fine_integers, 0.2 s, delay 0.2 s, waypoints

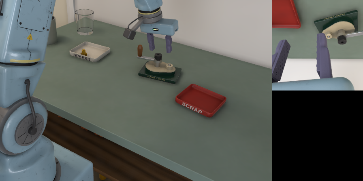R 521 -82 175, 17 -13 -98, 0 99 -13, 45. Base. Camera -187 -410 527, 73 39 -55, 50 -86 6
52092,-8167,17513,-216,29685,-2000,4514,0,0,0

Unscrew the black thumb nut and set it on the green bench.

54519,-7325,16856,11494,27461,-97,3499,7,-41,-2
